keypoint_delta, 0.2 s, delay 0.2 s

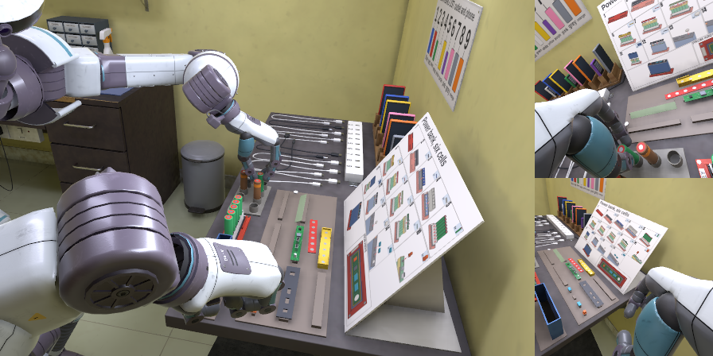R -33 409 369, -12 95 28, 93 1 36, 11, tips 24 36 133, 26 80 135, 9 54 92. L 2 507 899, 4 100 1, -97 4 -23, 9, tips 21 -43 153, 30 -73 154, 6 -71 155. Base. Camera 578, 2 50 87, 100 -4 0

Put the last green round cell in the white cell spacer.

Rt500499500i500500500m500500500 L500448499509499502492500498t501490497i500507498m500502499 B500500500
